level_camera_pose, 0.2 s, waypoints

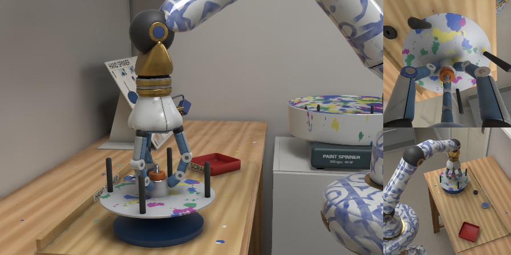R -63 252 782, 1 100 -1, 47 -1 -89, 30, tips 0 -24 146, 20 11 146, -20 12 145. Camera 351, 0 20 98, 100 2 0
R484563445501600499547499411030t500500500i500500500m500500500

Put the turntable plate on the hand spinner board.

R484562445501600499546499411016t500517492i479488488m521487488
